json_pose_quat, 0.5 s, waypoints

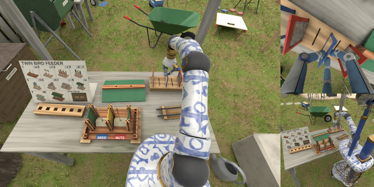R 674 -42 931, 1 0 -100, 2 100 0, 13, tips 0 -14 146, 13 7 147, -13 7 147. Base. Head 0 54. Camera 13 151 1593, 59 0 -81, 0 -100 0
{"arm": {"position": [0.674, -0.042, 0.931], "rotation": [0.003, 0.008, 1.000, -0.001], "gripper": 0.013, "thumb": [0.000, -0.014, 0.146], "index": [0.013, 0.007, 0.147], "middle": [-0.013, 0.007, 0.147]}, "base": [0.000, 0.000, 0.000], "head": [0.000, 0.943]}

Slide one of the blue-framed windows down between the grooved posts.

{"arm": {"gripper": 0.003, "thumb": [0.000, -0.011, 0.146], "index": [0.008, 0.005, 0.145], "middle": [-0.006, 0.004, 0.146]}, "head": [0.002, 0.943]}
